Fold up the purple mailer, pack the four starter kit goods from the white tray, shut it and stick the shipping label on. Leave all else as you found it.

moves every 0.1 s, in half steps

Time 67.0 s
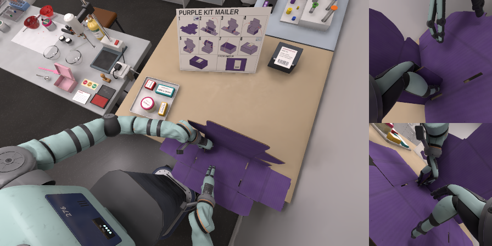C570 R495691249508595530528469591081t513489603i518589604m503589605e485657141 L496699286500600500403500524000t516470604i518459605m503460604e403645302

R442516426545468490500
R450534440542470493500 L499528504
R458552452539472497500 L499530504
R461558456536474501500
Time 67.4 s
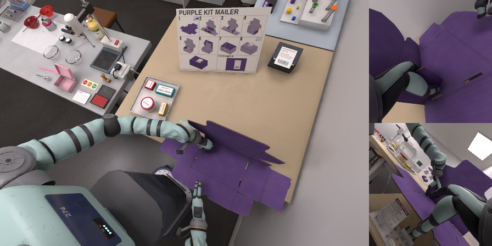C570 R483698235504580560506440580081t513489603i518589604m503589605e476648125 L496699286500600500403500524000t516470604i518459605m503460604e403645302

R461558458536474501500
R461558458536474501500
R466560463532476502500
R488570490520486502500
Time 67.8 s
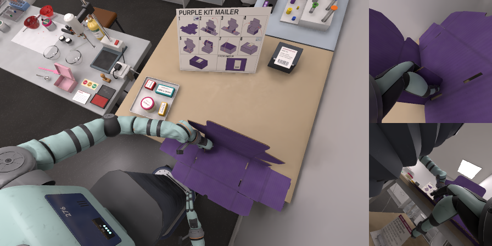C570 R474710226491561579492421560081t513489603i518589604m503589605e474652128 L496699286500600500403500524000t516470604i518459605m503460604e403645302

R509574520
R521548540500498502500
R526512545
R519476530494500501500
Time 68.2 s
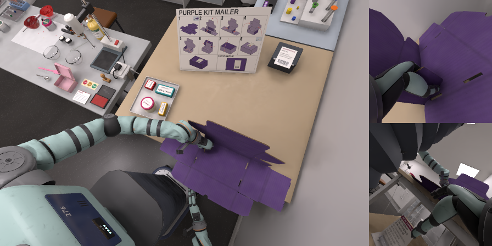C570 R477721232488558581491418557081t513489603i518589604m503589605e477659140 L496699286500600500403500524000t516470604i518459605m503460604e403645302

R508450512492502499500
R507440507492502499500
R510438512490502500500
R511436516490502500500m500503499
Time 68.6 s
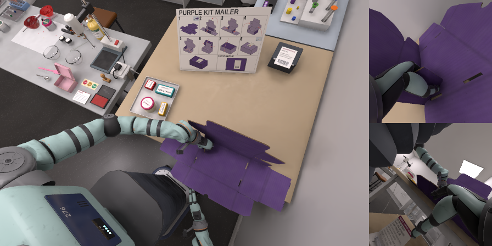C570 R478709234490564576491423563081t513489603i518589604m504587606e479653132 L496699286500600500403500524000t516470604i518459605m503460604e403645302

R513436521490502498500
R515442529484506499500m500505499
R520448538478508498500
R524456547474510497500m499506498
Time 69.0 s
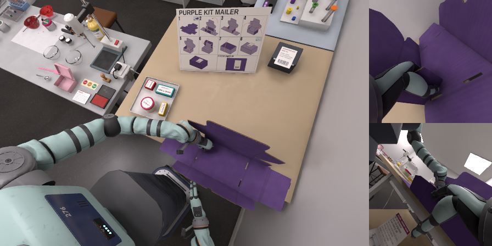C570 R481697240494573568493432573081t513489603i518589604m504586606e485648129 L496699286500600500403500524000t516470604i518459605m503460604e403645302

R527464552470512499500m499507498
R526474549467512500500m499507498
R523482543465510500500m499508498
R518490534470508499500m498508498
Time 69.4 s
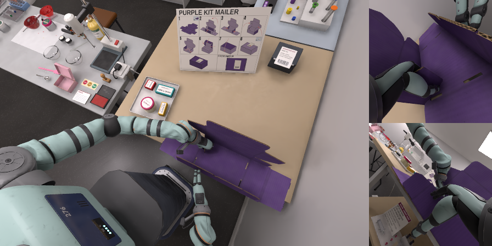C570 R486691249499587549499451587081t513489603i518589604m504587605e498647137 L496699286500600500403500524000t516470604i518459605m503460604e403645302

R516492525476508500500
R511468520475512502500m498507499
R511438516471518501500
R537420519471524503500
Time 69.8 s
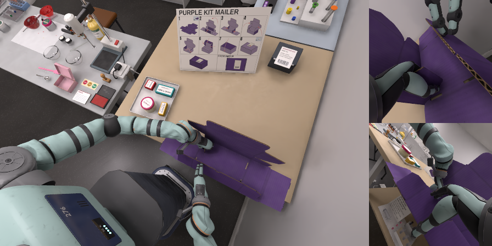C570 R488683252503595531508469595081t513489603i518589604m503593604e505647146 L496699286500600500403500524000t516470604i518459605m503460604e403645302

R566416530477524504500m500502500e564472564
R568430549500518498500m501496501e545480553
R559448568526510492500m501495501e512504535
R555456575536504492500e495520528
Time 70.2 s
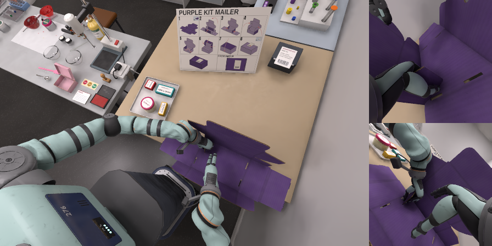C570 R501667262507595530521469593081t513489603i518589604m503592605e514644157 L496699286500600500403500524000t516470604i518459605m503460604e403645302

R550460570536504492500e491522527
R533476545523504494500e491516517
R513494517e493508505
Re496504499
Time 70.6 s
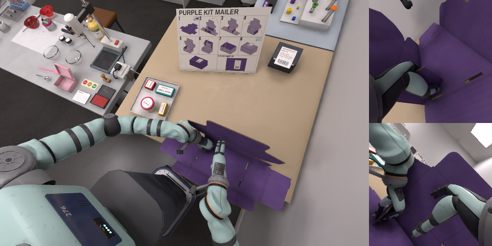C570 R507661272511588546521453586081t513489603i518589604m503590605e513646161 L496699286500600500403500524000t516470604i518459605m503460604e403645302

hold
hold
hold
R505502505
R507504505
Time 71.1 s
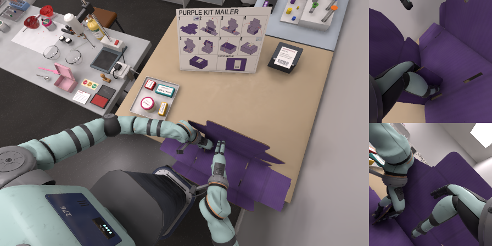C570 R507662272511588546521453586081t513489603i518589604m503590605e513647161 L496699286500600500403500524000t516470604i518459605m503460604e403645302

R507504505
hold
hold
R517498530t500501500i500499500m500498500
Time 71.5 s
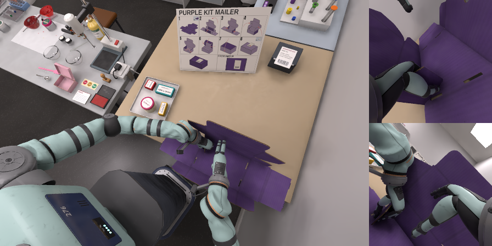C570 R508662273511588546521453586081t513489603i518589604m503590605e513647161 L496699286500600500403500524000t516470604i518459605m503460604e403645302

R532498557500498500500t500507501i500494501m500492500
R537504568t500509501i500489501m500488500
R538512568t500509501i500493501m500489500
R535522563498500502500t500507500i500495500m500494500
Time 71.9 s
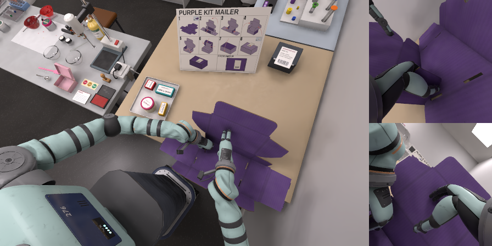C570 R515663286511588546520453586069t513497604i518580605m504578605e516646174 L496699286500600500403500524000t516470604i518459605m503460604e403645302

R532530557t500502500i500499500m500500501
R522524536t500509500i500494500m500498500
R511508506t500517500i500488500m500495500
R507486452t500502500i500498500m500502500
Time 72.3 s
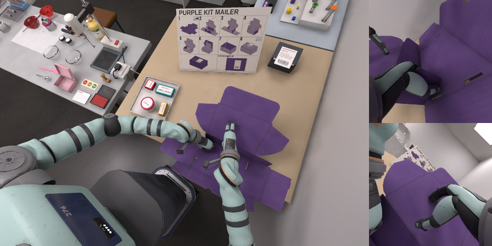C570 R519667293511588545520453586054t513507605i518573606m504573605e517646180 L496699286500600500403500524000t516470604i518459605m503460604e403645302

R511472404m499503501
R529478394500504502500m499505501
R550494405498510502500t500496500
R577516424496516501500m500501500
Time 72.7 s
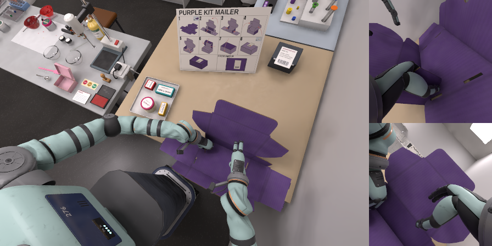C570 R525663272512589545524454585059t513504604i518575606m503576605e519639159 L496699286500600500403500524000t516470604i519459605m503460604e403645302

R599532439493520503500m500499500
R608540442493520503500
R608544444493520503500
R600556451494518501500
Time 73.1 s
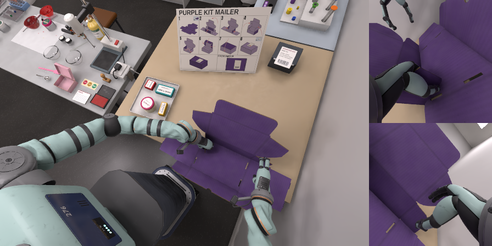C570 R548671258516591539537458583060t513503605i518575605m503576606e519632150 L496699286500600500403500524000t516470604i519459605m503460604e403645302

R588570461496512499500
R571572478498506500500
R553564499
R537542519
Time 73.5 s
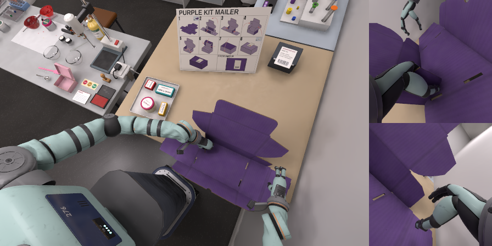C570 R564686252518591537542459581060t513503605i518575605m503576606e520633153 L496699286500600500403500524000t516470604i519459605m503460604e403645302

R523520531
R512508523
hold
hold
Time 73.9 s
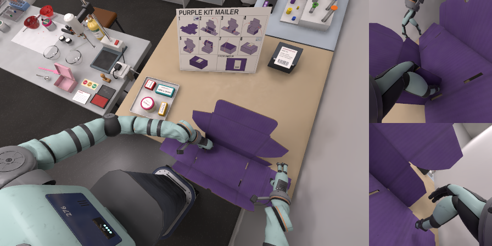C570 R567689256519591536542459581060t513503605i518575605m503576606e522633159 L496699286500600500403500524000t516470604i519459605m503460604e403645302

hold
hold
R501500504
R490500510
R470500521
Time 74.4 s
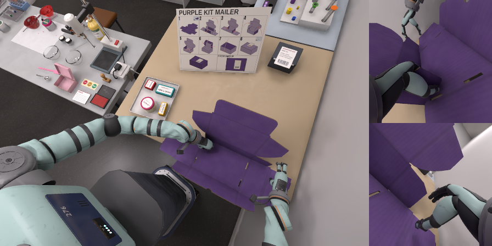C570 R565689257519591536542459581060t513503605i518575605m503576606e521634159 L496699286500600500403500524000t516470604i519459605m503460604e403645302

R459502523498502500500
R456500516
R460502497498502502500
R469502472493500505500
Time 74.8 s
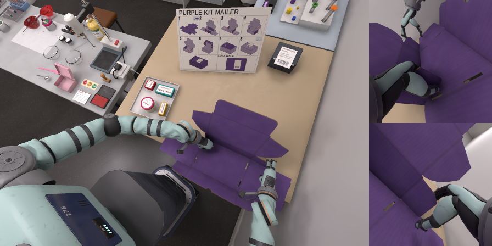C570 R556689259519592535543460581060t513503605i518576605m503576606e515642157 L496699286500600500403500524000t516470604i519459605m503460604e403645302

R468504462491496506500
R462504463489490506500
R456502472487482506500
R452502483484472507500i500498500
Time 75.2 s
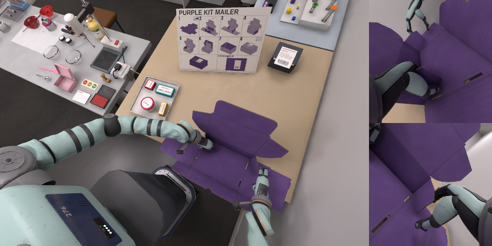C570 R547689250513595528538469587061t513503605i517577605m503576606e517635149 L496699286500600500403500524000t516470604i519459605m503460605e403645302

R451502501487462506500
R452504518491454504500i501498500
R458504529497456504500
R469502539500468500500
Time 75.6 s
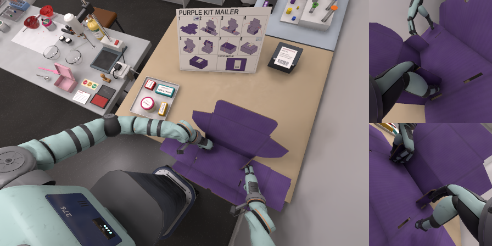C570 R536690252502597524510475596059t513503605i518575605m503576606e527620155 L496699286500600500403500524000t516470604i519459605m503460605e403645302

R477500551502480500500
R482500554504488501500
R488498545504494501500i500501500
R495498528m501501500
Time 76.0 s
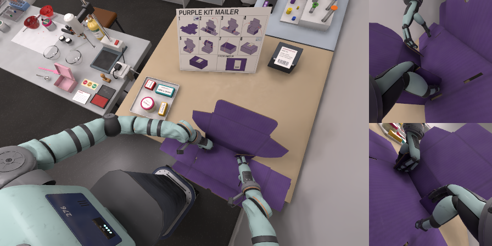C570 R531690262500596527500473596059t513503605i518574605m503575606e530620165 L496699286500600500403500524000t516470604i519459605m503460605e403645302

R501486504m501502500
R504458480498502502500
R507440463496506501500
R506436454494508501500
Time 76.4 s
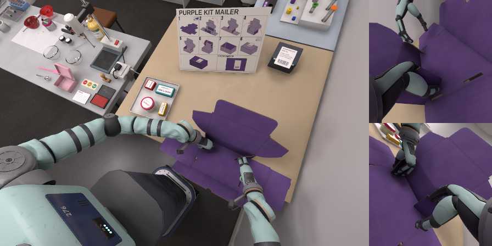C570 R531682259500597526502474597060t513503605i518575605m504576606e530615160 L496699286500600500403500524000t516470604i519459605m503460605e403645302

R503438438498514502500m500501499
R502444413503522505500
R504464401515520505500m500499500
R503492407528510505500
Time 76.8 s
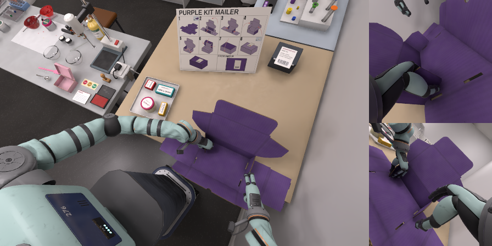C570 R532671241502596530515470594060t513503605i518575605m504576605e524604141 L496699286500600500403500524000t516470604i519459605m503460605e403645302

R502512413532502502500
R498528408533504498500
R495548395530514493500
R492560397522520490500
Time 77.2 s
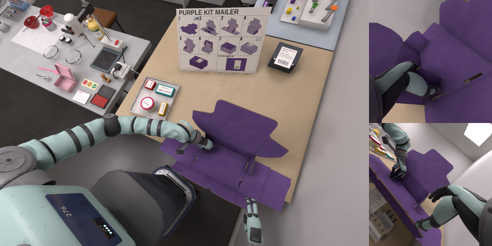C570 R531676220505586551519449584060t513503605i518575605m504575605e505612121 L496699286500600500403500524000t516470604i519459605m503460605e403645302

R491560415514520490500
R491558437508518491500
R492554452503516492500
R494540468501510496500
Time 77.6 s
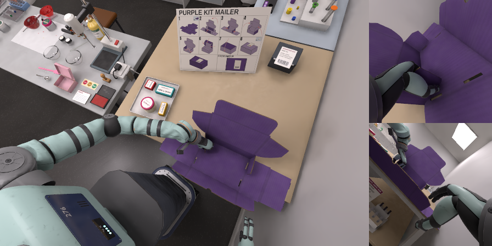C570 R529688205519580557526440576060t513503605i518575605m504575605e487624113 L496699286500600500403500524000t516470604i519459605m503460605e403645302

R498518487
R502504500
hold
hold
R503500505500502500500
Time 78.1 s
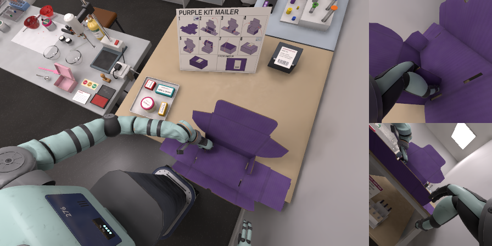C570 R528691202520580556527440576060t513503605i518575605m504575605e485625113 L496699286500600500403500524000t516470604i519459605m503460605e403645302

R505502507t500503500i499497500m500497500
R511516518t500505500i499495500m500495500
R519532530i500495500
R520538536t500502500i500498500m500499500
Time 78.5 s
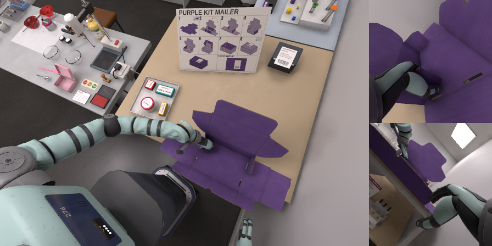C570 R530695206521580556527440575052t513507605i517571605m504571605e486629115 L496699286500600500403500524000t516470604i519459605m503460605e403645302

R520540536t500511500i500493500m500496500
R520540536t500502500i500498500m500499500
R522532536496500501500t500509499i500493499m500496499
R522504535487498506500t500497500i500503500m499500500
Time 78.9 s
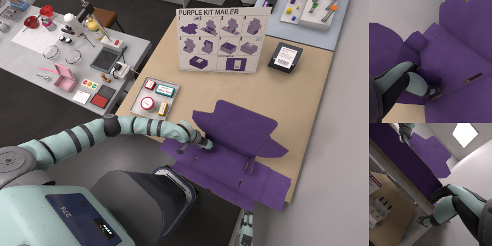C570 R534703213521580556527440576043t513512605i518566605m504569605e490637123 L496699286500600500403500524000t516470604i519459605m503460605e403645302

R523476533476496510500i500503500
R522466535474494509500
R521466538476494508500m500501500
R519470542483490505500m500502500
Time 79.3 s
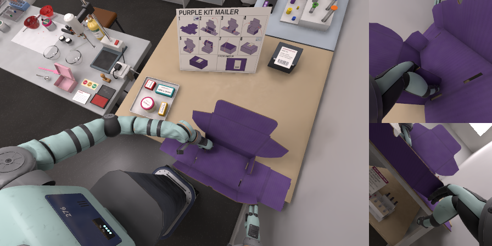C570 R538697220513590541527456586046t513510605i518569605m503569605e503628127 L496699286500600500403500524000t516470604i519459605m503460605e403645302

R515474543489488504500
R504474543495488503500
R493476541500486500500
R481478537502486498500
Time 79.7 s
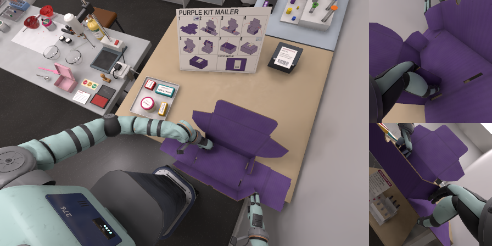C570 R539692229508592539519460590047t513510605i517569605m503570605e514621133 L496699286500600500403500524000t516470604i519459605m503460605e403645302

R470480531504488501500m500499500
R462484528508492499500
R459490525510498500500
R460496521506508499500i501501500
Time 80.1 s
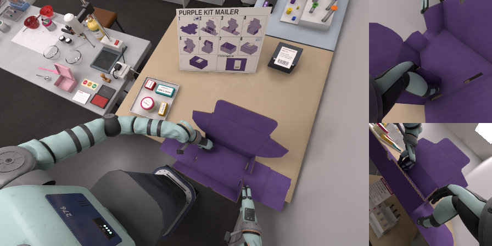C570 R530688235507590544514456588047t513510605i517569605m503570605e512624133 L496699286500600500403500524000t516470604i519459605m503460605e403645302

R462500520504516499500
R464502520504518499500i501502500
R462504520502520500500
R462504520502522500500
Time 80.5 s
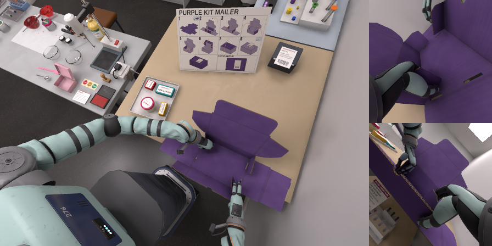C570 R522689238513588545526453585049t513508605i518570605m503570605e496642131 L496699286500600500403500524000t516470604i519459605m503460605e403645302

R466504518502520498500e421564510
R481502513e456534508
R497500508500504500500e485512503
Ri500499501e498502502
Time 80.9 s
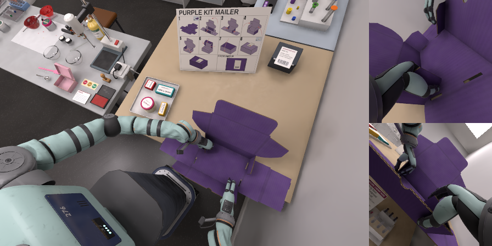C570 R517689240518588545533452581049t513509605i518571605m503570605e485651132 L496699286500600500403500524000t516470604i519459605m503460605e403645302

hold
hold
R500504502t500499500i499501500m500497500
R500504500i499503499m500491500
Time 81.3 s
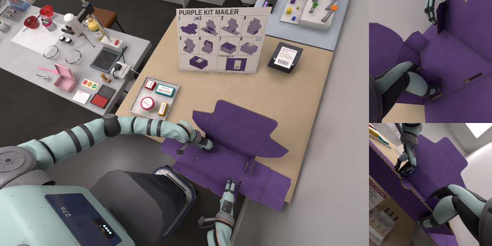C570 R516689240518588545533452581049t513509605i518572606m503568605e485651132 L496699286500600500403500524000t516470604i519459605m503460605e403645302

R500504498m500488500
R498504498m500488500
R498504500m500488500
R498504500t500506499i500496500m500500499
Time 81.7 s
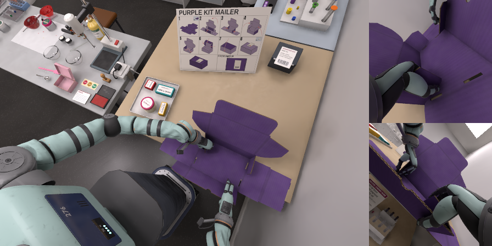C570 R516690239518588545533452581044t513508605i517574605m503555606e484651131 L496699286500600500403500524000t516470604i519459605m503460605e403645302

R500506498t501514499i500490500m501500498
R500504498t501521497i500486500m501499498
R498504500t501518497i500488499m500496498
R498504500t501512498i500491499m500492499
